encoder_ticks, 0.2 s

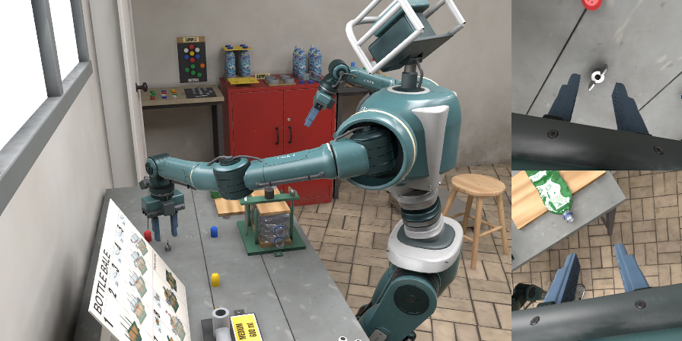R joints 42 79 -24 121 -96 83 16, 437 -343 248, 45 16 -88, 35 -94 1, 44. L joints 77 29 -84 48 -99 82 -9, 611 280 51, 0 1 -100, -48 -88 -1, 41. Torso joints 440. Base. Camera -228 1258 728, 45 -82 -36, -88 -48 -2
2528,2946,1772,3425,953,2991,2229,44,2922,2373,1094,2599,920,2985,1948,41,440,0,0,2048

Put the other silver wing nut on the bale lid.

2528,2946,1772,3425,953,2991,2229,44,2899,2366,1091,2585,915,2958,1944,41,440,0,0,2048
